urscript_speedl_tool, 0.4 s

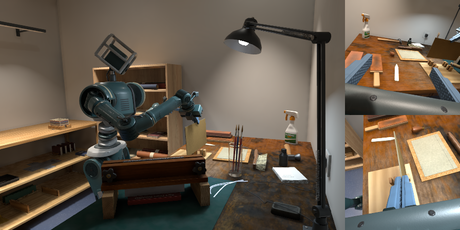R 124 226 1253, 37 69 62, 88 -5 -47, 2. L 19 235 1789, 75 7 -66, -66 -1 -75, 110. Base. Camera 454, 0 15 99, 100 3 0

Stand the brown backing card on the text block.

speedl(in_tool([-0.039, 0.016, -0.226, -0.20, -0.01, 0.21]), a=5) # right
rq_move(255) # right
speedl(in_tool([0.000, 0.000, 0.000, 0.00, 0.00, 0.00]), a=5) # left
rq_move(0) # left
set_base([0.000, 0.000, 0.000])
